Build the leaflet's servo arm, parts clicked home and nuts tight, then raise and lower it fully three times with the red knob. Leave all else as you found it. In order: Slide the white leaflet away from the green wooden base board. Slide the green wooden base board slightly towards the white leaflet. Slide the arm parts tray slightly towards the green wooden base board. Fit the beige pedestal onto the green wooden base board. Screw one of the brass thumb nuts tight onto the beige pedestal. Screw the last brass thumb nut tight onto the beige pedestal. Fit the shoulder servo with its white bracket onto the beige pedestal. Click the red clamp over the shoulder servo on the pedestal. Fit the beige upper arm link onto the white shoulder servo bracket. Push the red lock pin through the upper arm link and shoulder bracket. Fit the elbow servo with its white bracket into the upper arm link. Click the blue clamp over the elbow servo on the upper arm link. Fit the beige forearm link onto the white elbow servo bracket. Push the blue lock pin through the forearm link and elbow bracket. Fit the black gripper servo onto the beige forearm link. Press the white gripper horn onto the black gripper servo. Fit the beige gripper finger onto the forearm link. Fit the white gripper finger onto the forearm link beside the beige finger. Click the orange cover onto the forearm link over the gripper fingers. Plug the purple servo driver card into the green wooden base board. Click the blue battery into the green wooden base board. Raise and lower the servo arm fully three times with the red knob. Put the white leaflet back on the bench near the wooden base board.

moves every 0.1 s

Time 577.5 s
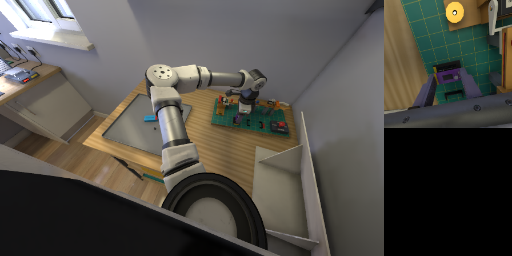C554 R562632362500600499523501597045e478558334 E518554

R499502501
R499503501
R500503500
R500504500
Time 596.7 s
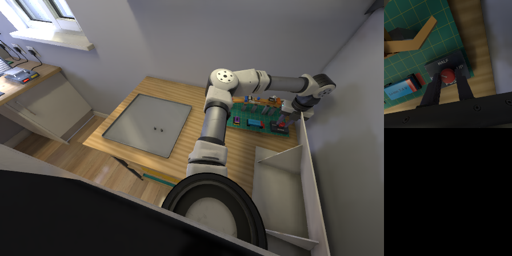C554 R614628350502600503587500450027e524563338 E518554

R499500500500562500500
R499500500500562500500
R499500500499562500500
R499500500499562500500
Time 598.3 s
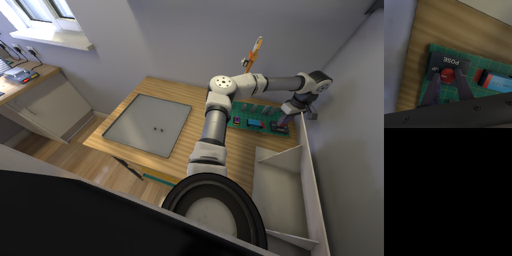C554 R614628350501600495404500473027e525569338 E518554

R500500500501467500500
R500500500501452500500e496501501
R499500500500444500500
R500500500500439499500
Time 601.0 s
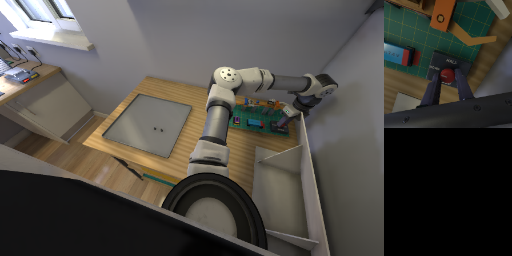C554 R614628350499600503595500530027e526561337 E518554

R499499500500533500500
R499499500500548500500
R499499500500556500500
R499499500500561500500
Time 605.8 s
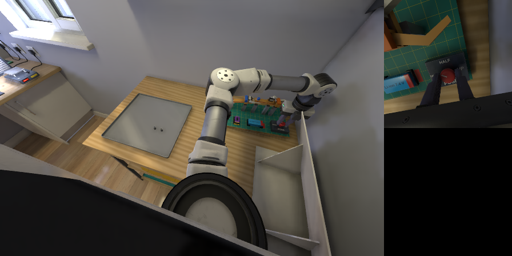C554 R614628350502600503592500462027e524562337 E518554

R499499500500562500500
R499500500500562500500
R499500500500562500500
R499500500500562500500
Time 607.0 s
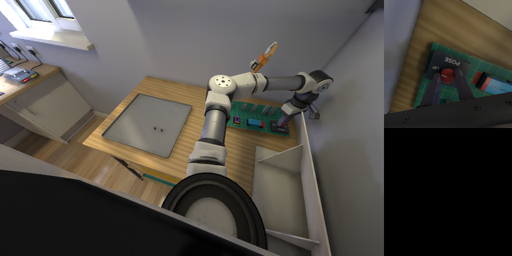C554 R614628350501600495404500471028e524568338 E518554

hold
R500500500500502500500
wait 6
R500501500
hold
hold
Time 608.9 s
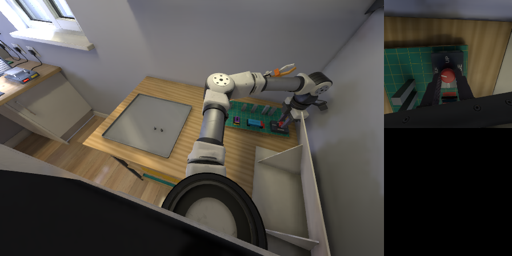C554 R614628350504600499506499400027e522567338 E518554

R500500500500438500500
R500500500500437500500
R500500500500437500500
R500500500500437500500
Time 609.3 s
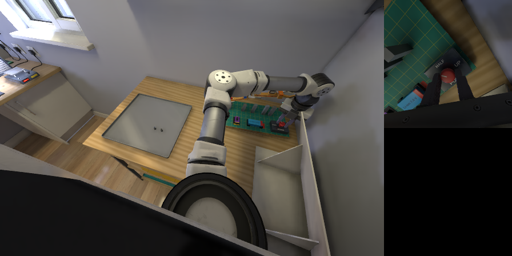C554 R614628350503600502580499441027e523564338 E518554

R500500500500437500500
R501500500500439500500
R500500500500446500500
R500500500500456500500
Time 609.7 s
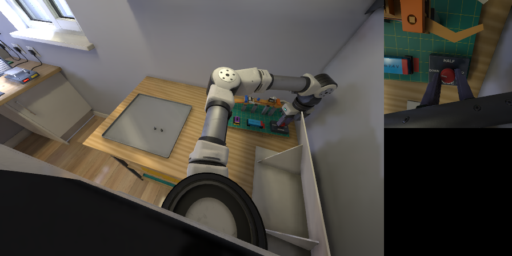C554 R614628350500600503599499517027e525561337 E518554

R500500500500474500500
R500500500500490501500
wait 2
R500500500500500500532
hold
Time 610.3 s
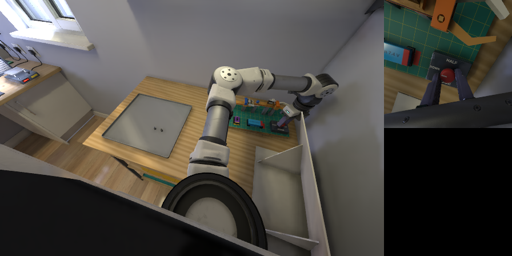C554 R614628350499600503595500532027e526561337 E518554

hold
hold
hold
hold
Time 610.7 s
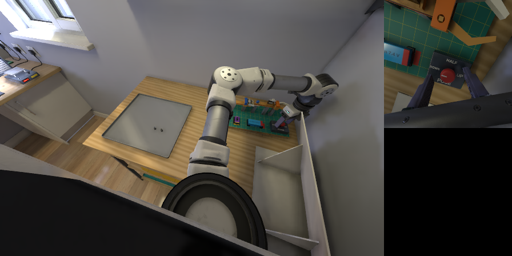C554 R614628350499600503595500532059e526561337 E518554

R500499500
R500493500
R500485499
R499474496
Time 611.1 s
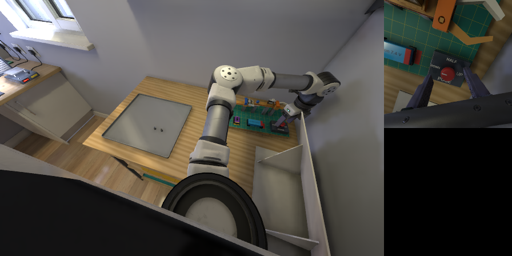C554 R614625350499600503595500532059e526559337 E518554

R498463492500501500500
R496451486500503500500
R494442482499504500500
R493438479499504500500e493472493
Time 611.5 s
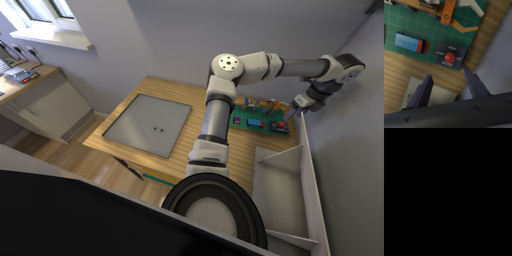C554 R612607345499600503596500528059e523550335 E518554

R493438478499504500500e495474492
R493438477499504500500
R493438477499504500500
R493438477499505501500
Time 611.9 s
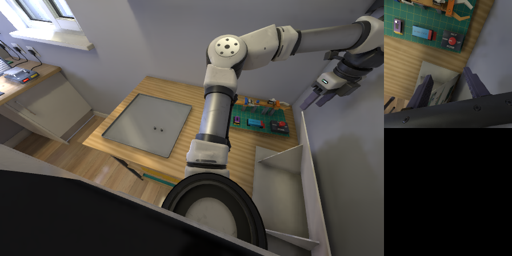C554 R609581336500600503597500523059e521538331 E518554

R492441475499505501500
R490454467499507500500
R486470457499509500500
R483488447499511500500
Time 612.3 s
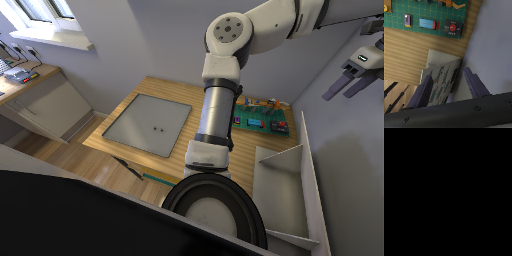C554 R605562323500600502599500513059e519528326 E518554

R481501442498511501500e489499502
R482510446498510501500e497514509
R485513455498509500500e501519511
R490515469499507500500e502515508
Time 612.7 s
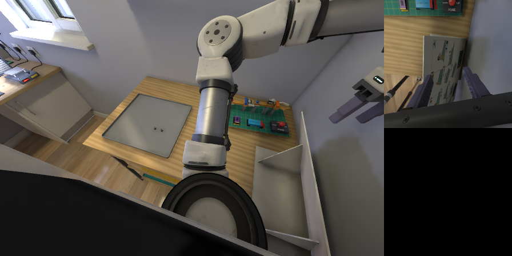C554 R598564301500600501600500499059e517531328 E518554

R494514481499504500500e500508504
R498510491
hold
hold
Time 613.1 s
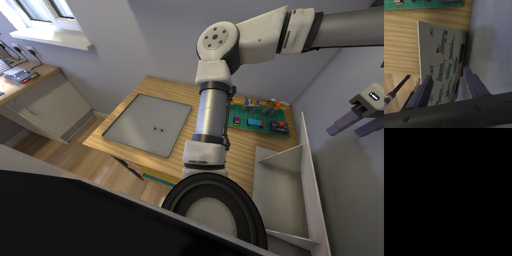C554 R597567296500600500600500495059e517533329 E518554

hold
B499500500
B492504500
B479511501
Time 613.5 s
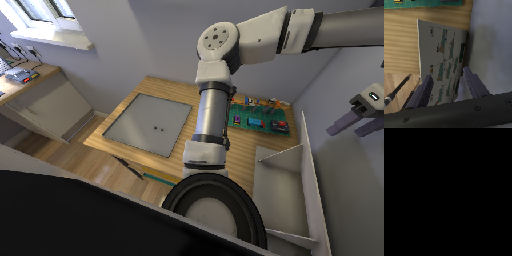C554 R596568296500600500600500495059e517533330 E518554

B465518501
B454524502
B449526501
B449526501
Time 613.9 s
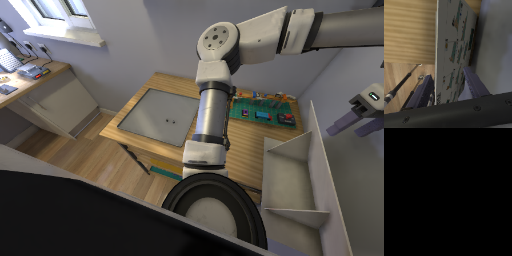C554 R597567296500600500600500495059e519533332 E518554

B456523501
B467517501
B481510501
hold
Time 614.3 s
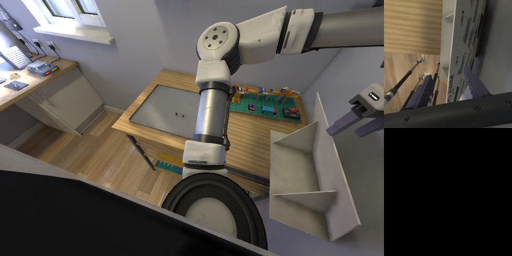C554 R597567297500600500600500495059e518533330 E518554

hold
hold
hold
hold
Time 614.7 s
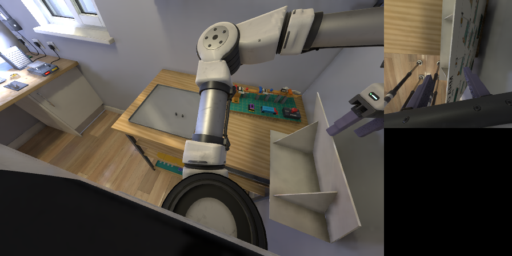C554 R597568296500600500600500495059e517533330 E518554

hold
hold
R502496501503502494500
R503491502507503488500
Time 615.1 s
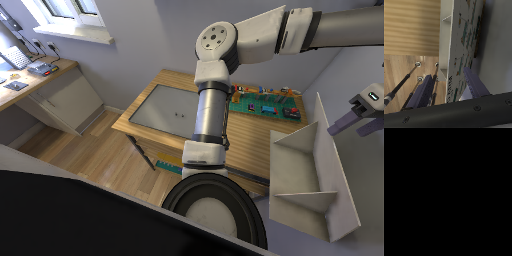C554 R597567297505600502600495494059e516533330 E518554

R504491503510504484500
R505494503511505482500
R505497503512505480500e479512507
R505498503512505480500e485523511
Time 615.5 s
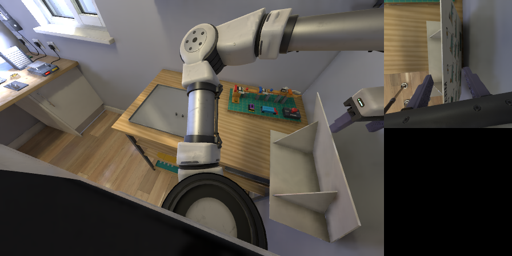C554 R599564298531593517595471485059e508534331 E518554

R505499503513505481500e486524511
R505501503513505481500e484519507
R504504502512504483500
R503506502510503486500
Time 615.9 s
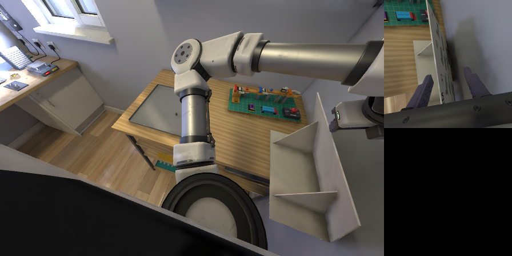C554 R601565299555579529583452472059e501542334 E518554

hold
R501502501502501497500
hold
R499501500500500500500
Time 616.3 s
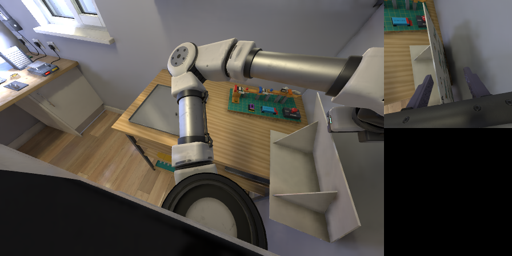C554 R601566299559575531581449470059e499544335 E518554

R499501500
R499506499
R500512498
R499517498
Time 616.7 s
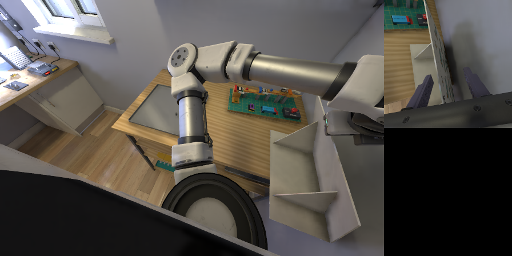C554 R601569299558575531581450470059e499545335 E518554

R499520498
R499521498
R500521499
R500518500
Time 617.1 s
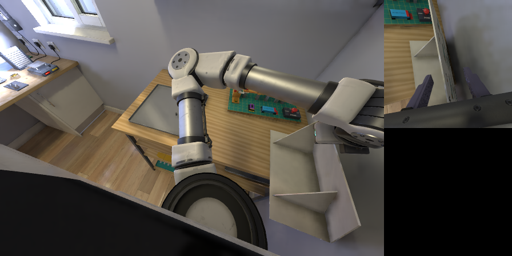C554 R601578298558575531581449470059e498548336 E518554

R499515500
R499509500
hold
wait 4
R501500501
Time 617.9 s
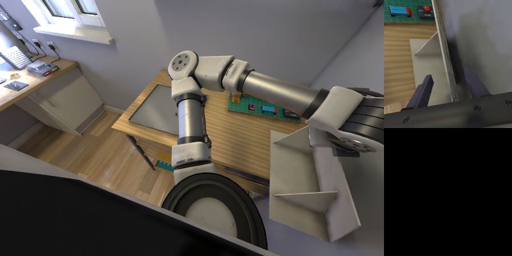C554 R600581298558575531581449470059e498550336 E518554

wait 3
R500500500500500500460
R500500500500500500460
R500500500500500500460
hold
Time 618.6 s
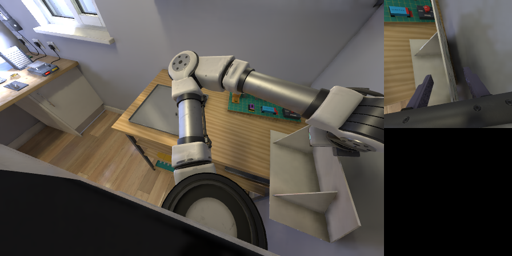C554 R601581298558575531581449470054e498550336 E518554

R500500500500500500460
R500500500500500500460
hold
hold
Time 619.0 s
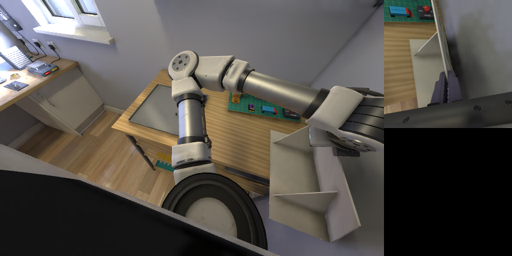C554 R601581298558575531581449470003e498550336 E518554

hold
R500500500
R500497501
R499491501
R494489506500503500500
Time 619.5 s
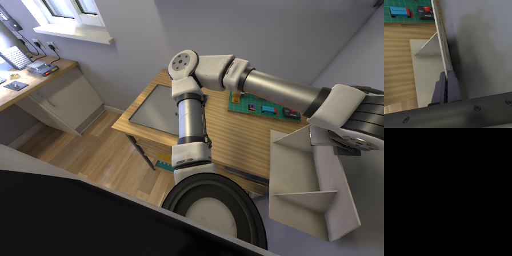C554 R601579298558575531581450470003e498549336 E518554

R486492513500507499500
R479497522500511499500
R475498528500513499500
R474496531500515499500
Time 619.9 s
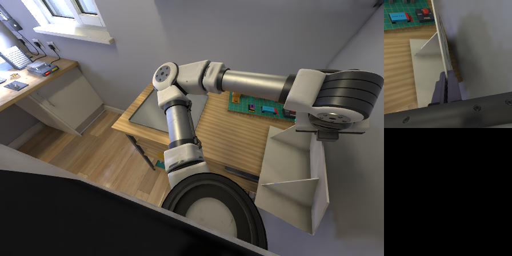C554 R593577306562576522576450458003e483559336 E518554

R473492532500517499500
R474488533500518499500e468540491
R477485533500518499500
R481487531501518499500
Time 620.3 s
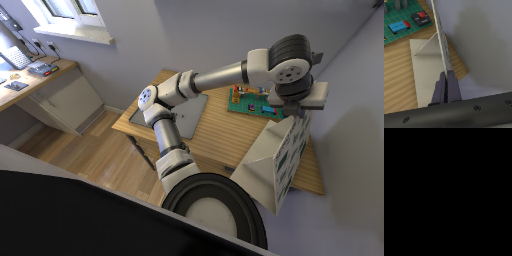C554 R583574319565576505563450441003e469575332 E518554

R484491530501519499500
R487494529500519499500
R489497528500518499500
R492499525500518499500
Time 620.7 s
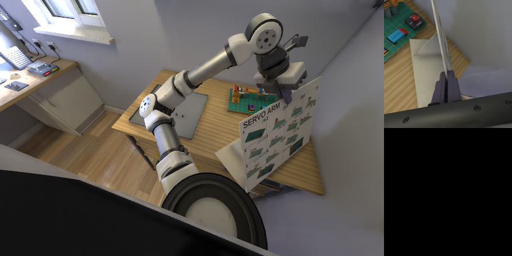C554 R577571331564575488544450426003e469582332 E518554

R495500524500518499500
R498500523499518499500
R501500522500518499500
R503500520500519499500
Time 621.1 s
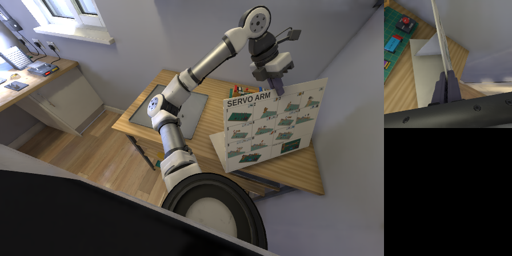C554 R576571341559575471523450417003e476584334 E518554

R506501518500519500500
R509505517500518500500
R511510516500518500500e525492507
R513513514499518499500e522486506
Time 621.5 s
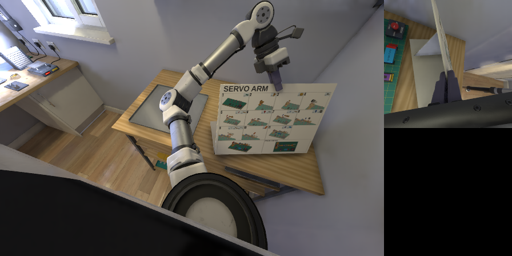C554 R579573348549576456499450413003e486581338 E518554

R515512513499518500500e523481505
R517509511500516500500
R517505508500514500500
R515503506500511500500
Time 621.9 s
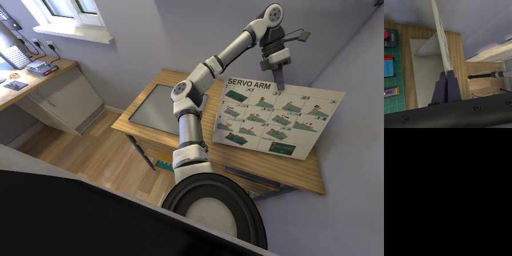C554 R585577352537575445478450416003e498574340 E518554

R511503504500509500500e513477500
R507506503500505500500e502478499
R502507502500502500500e497487499
R500508501e499499500
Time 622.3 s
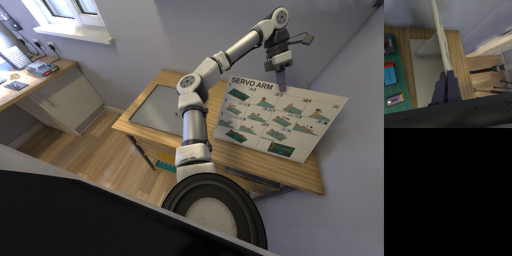C554 R589580354532575443471450418003e501568340 E518554

Re499498500
hold
hold
hold
R500501499500500500540
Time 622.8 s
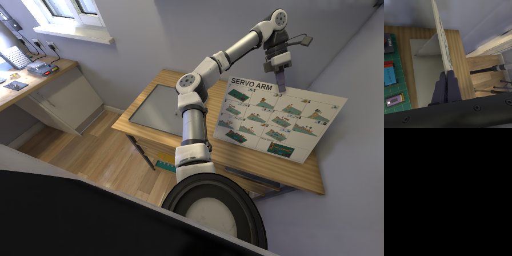C554 R589580354532575442471450419003e501567340 E518554

R500501499500500500540
R500501499500500500540
R500501500500500500540
R500501500500500500540
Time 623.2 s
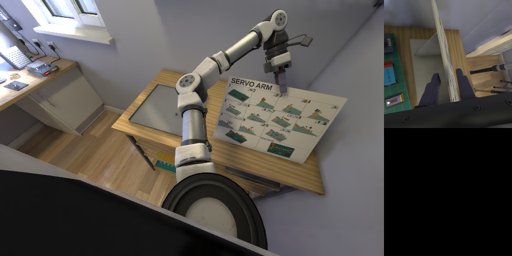C554 R588581354532575442471450419038e501568340 E518554

R500500500500500500539
hold
hold
hold
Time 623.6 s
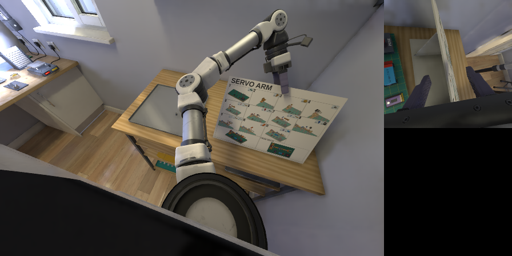C554 R589581354532575442471450419070e501568340 E518554

hold
R500493500e499491499
R500480500e501478498
R500469500e504473497
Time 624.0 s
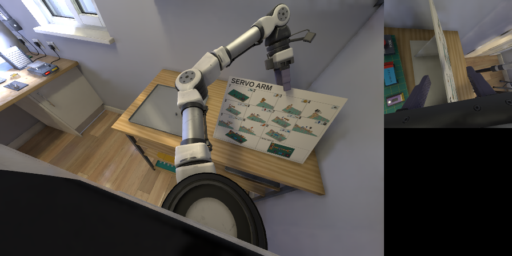C554 R588576354532575442471450419070e501564339 E518554

R500466500
R499471499501500500500
R497479496503501501500
R493485492508503502500e491475494
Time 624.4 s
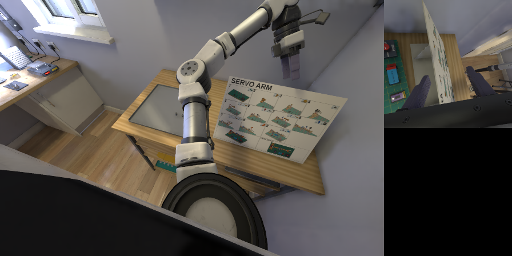C554 R588565353531577444470452417070e503556338 E518554

R487487487514505504500e483469491
R482488482518506506500e479468489
R479490480520507507500
R478492480521508507500
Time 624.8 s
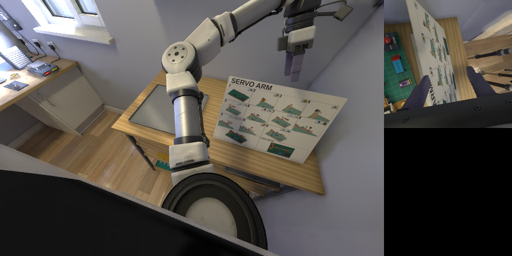C554 R580561346520591464466472410070e495544334 E518554

R478494479521509508500
R478496478520509509500e483481488
R478500479520509510500e486485490
R480504482518508509500
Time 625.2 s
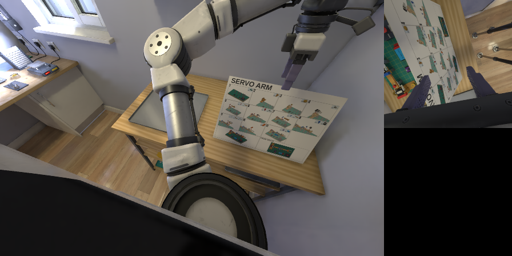C554 R571560337505599490457493410070e487536329 E518554

R485507487513506507500
R491507492507504504500
R497505497
hold
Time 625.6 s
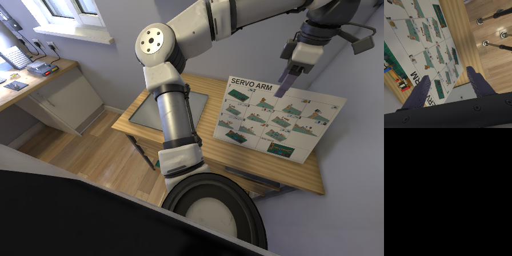C554 R568562334500600500452500412070e484533327 E518554

R500500500500500500500
hold
hold
hold
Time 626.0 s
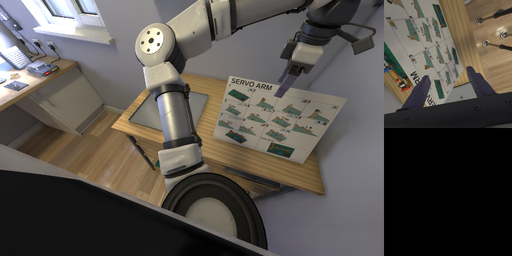C554 R568562334500600500452500412070e484533327 E518554

hold
hold
hold
hold
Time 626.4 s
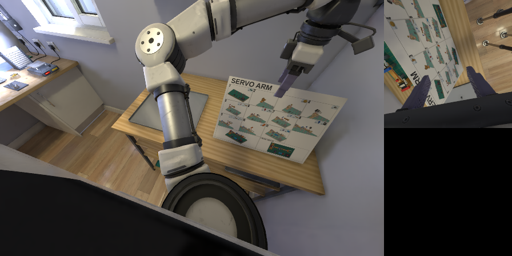C554 R568562334500600500452500412070e484533327 E518554

hold
hold
hold
hold
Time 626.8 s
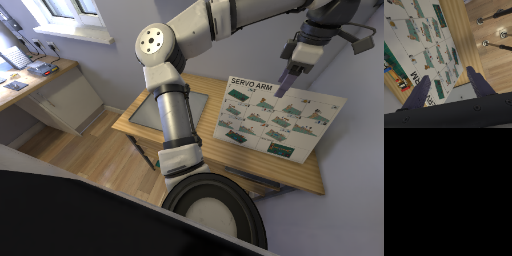C554 R568562334500600500452500412070e484533327 E518554

done
